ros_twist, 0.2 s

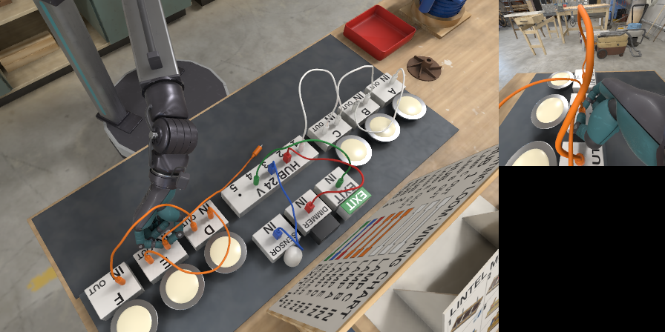R 609 -657 60, 57 -28 -77, -59 -80 -14, 0, tips 18 38 104, 19 59 103, 7 32 71, -8 29 67, -17 29 62. Base. Camera 847 -764 769, -22 43 -87, 88 48 1

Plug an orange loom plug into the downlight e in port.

twist: {linear: {x: 0.000, y: 0.001, z: -0.013}, angular: {x: 0.00, y: 0.00, z: 0.00}}
gripper: {position: 0.000}
thumb: {thumb_x: 0.000, thumb_y: 0.000, thumb_z: 0.000}
index: {index_x: 0.000, index_y: 0.000, index_z: 0.000}
middle: {middle_x: 0.000, middle_y: 0.000, middle_z: 0.000}
ring: {ring_x: 0.000, ring_y: 0.000, ring_z: 0.000}
little: {little_x: 0.000, little_y: 0.000, little_z: 0.000}
cmd_vel: {linear: {x: 0.000, y: 0.000}, angular: {z: 0.00}}
